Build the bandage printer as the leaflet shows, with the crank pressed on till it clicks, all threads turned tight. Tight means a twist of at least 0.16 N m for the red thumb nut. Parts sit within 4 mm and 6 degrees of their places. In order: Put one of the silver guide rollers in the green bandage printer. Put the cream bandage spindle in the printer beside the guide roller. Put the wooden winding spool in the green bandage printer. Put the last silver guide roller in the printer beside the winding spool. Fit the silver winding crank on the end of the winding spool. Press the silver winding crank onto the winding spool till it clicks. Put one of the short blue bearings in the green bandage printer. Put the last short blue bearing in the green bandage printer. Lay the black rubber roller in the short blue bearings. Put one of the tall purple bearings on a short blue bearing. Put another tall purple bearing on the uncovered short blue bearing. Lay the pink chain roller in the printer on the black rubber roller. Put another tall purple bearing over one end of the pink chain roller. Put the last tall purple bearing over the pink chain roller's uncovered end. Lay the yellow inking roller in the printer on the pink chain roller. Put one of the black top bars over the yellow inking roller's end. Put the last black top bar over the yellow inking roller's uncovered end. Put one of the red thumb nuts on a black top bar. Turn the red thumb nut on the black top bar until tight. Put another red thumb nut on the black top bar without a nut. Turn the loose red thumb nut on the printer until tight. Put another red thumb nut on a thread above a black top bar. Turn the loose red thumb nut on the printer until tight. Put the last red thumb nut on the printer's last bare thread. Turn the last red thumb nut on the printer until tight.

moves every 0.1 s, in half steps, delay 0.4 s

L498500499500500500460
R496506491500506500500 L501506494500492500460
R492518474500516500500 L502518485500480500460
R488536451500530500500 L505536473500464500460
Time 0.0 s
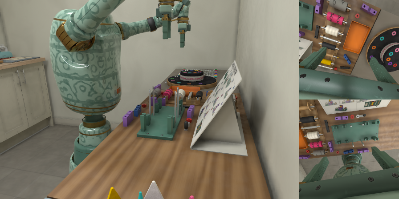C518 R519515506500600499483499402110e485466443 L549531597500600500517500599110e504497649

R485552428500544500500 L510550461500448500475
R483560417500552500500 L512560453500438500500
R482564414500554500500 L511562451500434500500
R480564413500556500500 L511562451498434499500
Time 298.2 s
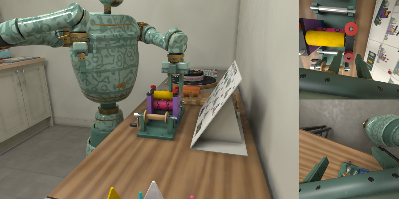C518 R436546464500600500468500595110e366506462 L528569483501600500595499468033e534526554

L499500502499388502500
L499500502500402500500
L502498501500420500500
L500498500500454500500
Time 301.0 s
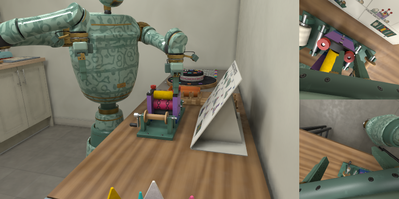C518 R436546464500600500468500595110e366506462 L528570483501600500492500400025e531530554

L500500500500612500500e486512496
L500500500500612500500
L498500499500612500500
L498500499500612500500
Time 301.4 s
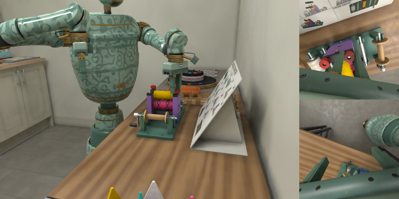C518 R436546464500600500468500595110e366506462 L528570483501600500421501439025e530532553

L498500499500610500500
L498500499500598500500
L498500499499580502500
L498500499499546502500
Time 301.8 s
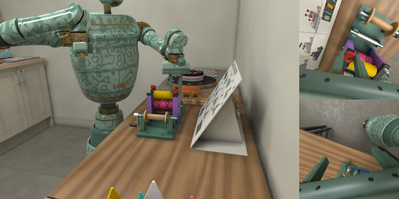C518 R436546464500600500468500595110e366506462 L528570483501600501401501517025e527534553

L498500499500516500500
hold
hold
L498500499500466500510
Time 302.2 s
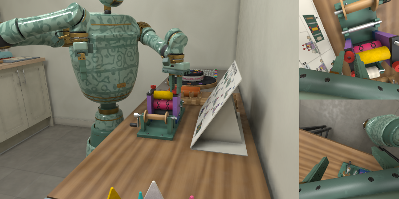C518 R436546464500600500468500595110e366506462 L528570483501600501429500571025e526535552

L498500499500430500508
L500500500500404500500
L501498503498390499500
L499498502498386499500
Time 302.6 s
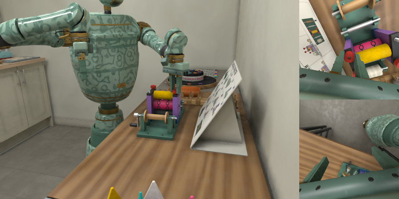C518 R436546464500600500468500595110e366506462 L528570483501600501433500574025e526535552

L499498502499384502500
L500498500499384502500e504496500
L500498500500384500500
L499500502500384500500
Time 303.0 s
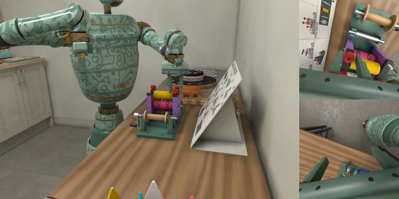C518 R436546464500600500468500595110e366506462 L528570483501600501402501521033e527534552

L501500503500384500500
L501500503500382500500
L500498500500382500500
L500498500500384500500
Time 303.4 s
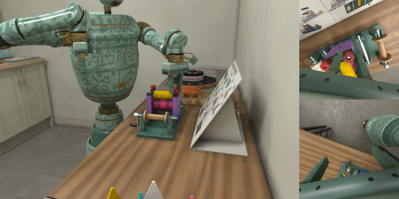C518 R436546464500600500468500595110e366506462 L528570483501600500427501432033e529532553

L499498502500384500500
L499498502499384502500
L499498502499384502500
L502500501500384500500
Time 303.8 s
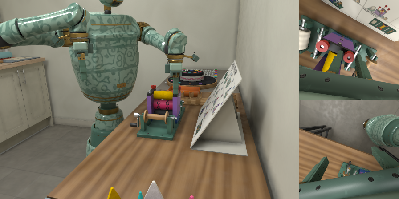C518 R436546464500600500468500595110e366506462 L528570483501600500494500400033e531530554

L500498500500384500500
L499498502500384500500
L499498502499384502500
L502500501499384502500e504492500
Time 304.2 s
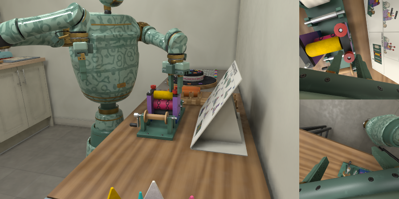C518 R436546464500600500468500595110e366506462 L528570483501600500572499431033e533528554

L500500500502384501500
L499498502500384500500
L499498502500386500500
L499500502499398502500
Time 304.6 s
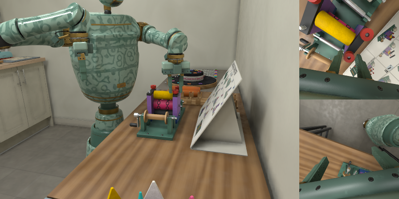C518 R436546464500600500468500595110e366506462 L528570483502600500600498509033e535524554

L500498500500416500500
L500498500500452500500
L499498502500484500500
hold
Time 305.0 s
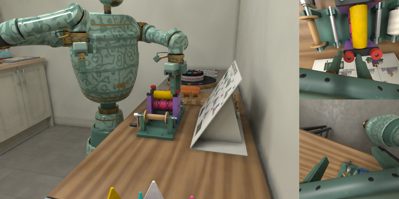C518 R436546464500600500468500595110e366506462 L528570483501600501550499587033e535522554

hold
L500500500500506500483
L500500500500516500500
L499500502500544500500
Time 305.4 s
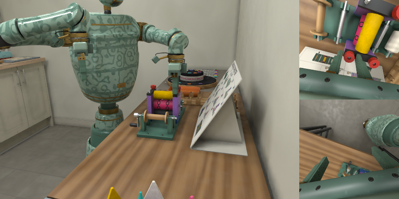C518 R436546464500600500468500595110e366506462 L528570483501600501522499598033e536520554

L499500502500574500500
L499500502500598500500
L499500502500612500500
L499500502500616500500
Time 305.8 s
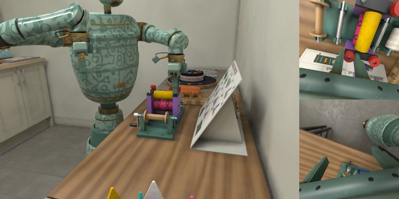C518 R436546464500600500468500595110e366506462 L528570483501600501531499595025e536520554

L499500502500616500500
L499500502500616500500
L499500502500616500500
L501500503500616500500
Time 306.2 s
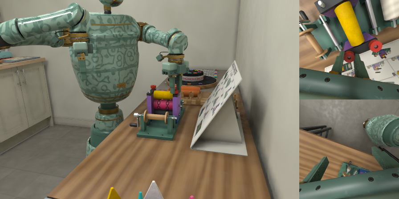C518 R436546463500600500468500595110e366506462 L528570483501600501587498549025e535523554

L501500503500616500500
L501500503500616500500
L502500501500616500500e488518497
L502500501500616500500
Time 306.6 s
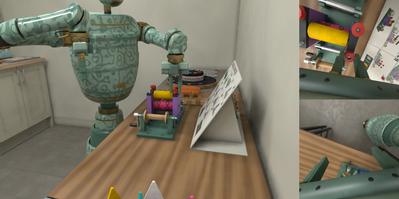C518 R436546464500600500468500595110e366506462 L528570483501600500594499466025e534526554

L502500501500616500500
L502500501500616500500
L502500501500618500500
L500500500500618500500
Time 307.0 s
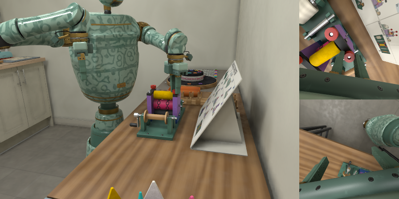C518 R436546464500600500468500595110e366506462 L528570483501600500536500407025e532529554

L500500500498616499500
L500500500498616499500
L500500500498614499500
L500500500500604500500
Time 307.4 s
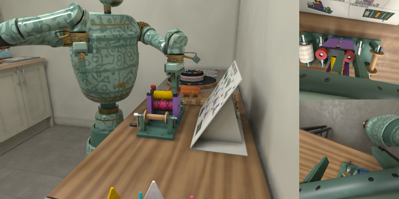C518 R436546464500600500468500595110e366506462 L528570483500600500452500412025e530531553

L499500502500586500500
L499500502500550500500
hold
L500500500500504500500
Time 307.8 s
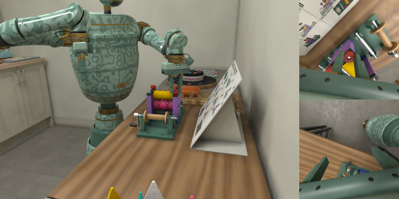C518 R436546464500600500468500595110e366506462 L528570483501600501403501476026e528533553

hold
hold
L500500500499522502500
L500500500499544502500
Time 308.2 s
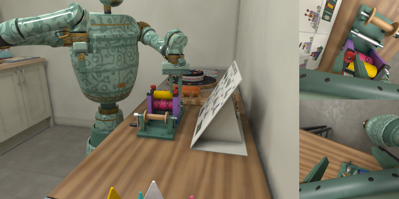C518 R436546464500600500468500595110e366506462 L528570483501600501400501506024e528533553

L499500502498552499500
L499500502498548499490
L499500502500534500500e492508498
hold
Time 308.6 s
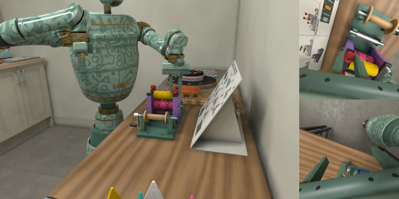C518 R436546464500600500468500595110e366506462 L528570483501600501401500513024e528533553

hold
hold
hold
hold
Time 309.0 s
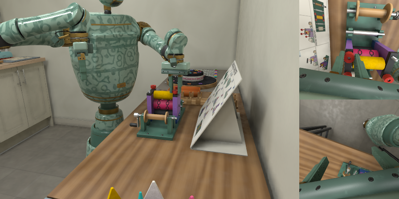C518 R436546464500600500468500595110e366506462 L528570483501600500410501543024e527535553

L499500502500502500510
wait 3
L502490501
L502476501
L500458500e518466497
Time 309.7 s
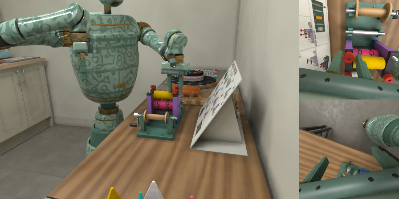C518 R436546464500600500468500595110e366506462 L528570483501600500410501544034e526535552

L497442501e523450497
L499440502e521446496
L499450502e515454498
L499470502
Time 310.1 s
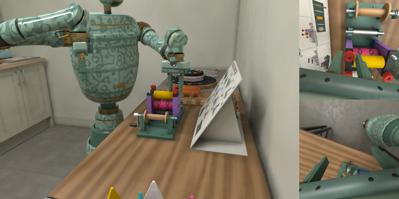C518 R436546464500600500468500595110e366506462 L528568483501600500410501544034e527534552

L500486500
hold
hold
hold
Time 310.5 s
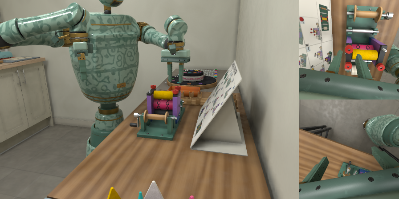C518 R436546464500600500468500595110e366506462 L528557483501600500410501544034e531523552

B499498502
B496492508
B492484517
B488477526
B485470533
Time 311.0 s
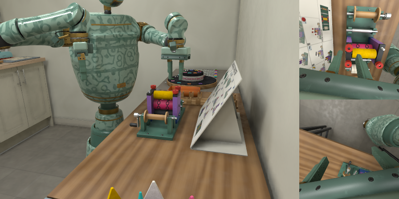C518 R436546464500600500468500595110e366506462 L528555483501600500410501544034e532522552

B482465538
B481463541
B481462542
B482464540
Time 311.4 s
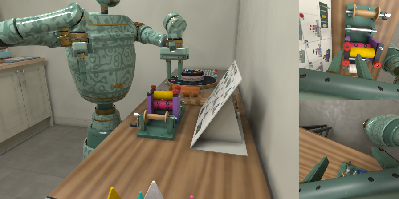C518 R436546462500600500464500593110e365506457 L526555485501600500408500540034e527522554

B484468536
B487473530
B490479523
B493487514
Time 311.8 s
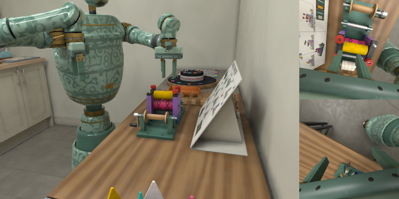C518 R434546458500600500453500588110e364506444 L521555492501600500404501529034e513522560

hold
hold
hold
hold
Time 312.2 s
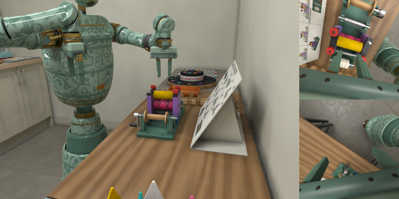C518 R433546454500600500445500584110e365506434 L516555496501600501402501520034e502522563

hold
hold
hold
hold
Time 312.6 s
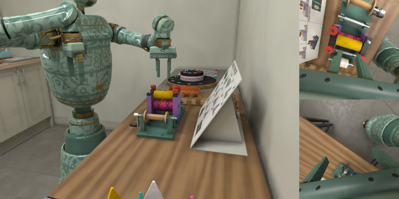C518 R433546454500600500444500583110e365506433 L516555496501600500402501519034e501522564

hold
L501504522500490500507
L502510546500480500500e537510551
L505520576500468500500e556510586
L504528596500458500500
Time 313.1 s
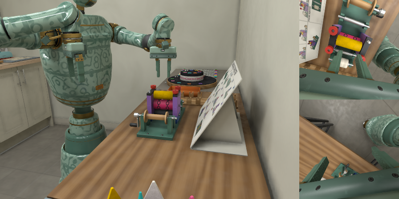C518 R433546454500600500444500583110e365506433 L516555496501600501402501519034e501522564

L503532610502452501500
L502534611501450503500
L504532613501450503500
L504532613502452501500
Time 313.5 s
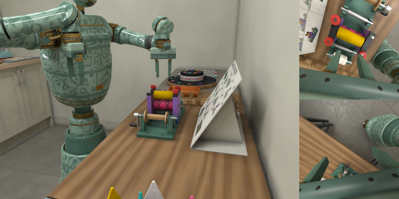C518 R433546454500600500444500583110e365506433 L516557505501600500400501506041e508524574

L504532613502452501500
L504532613502450501500
L504532613502450501500
L504534613502450501500
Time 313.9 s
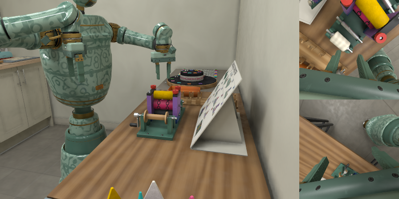C518 R433546454500600500444500583110e365506433 L517564528501600500405501470041e517527598

L505532611502450501500e473512610
L505532611502450501500e464512609
L505532611500452500500
L505532611500452500500
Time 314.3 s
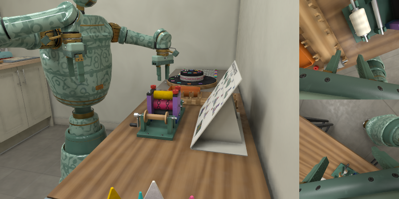C518 R433546454500600500444500583110e365506433 L518571551501600500421501439041e518529622

L504530608500452500500
L504532608502452501500
L504534605502452501500
L505538599500456500500
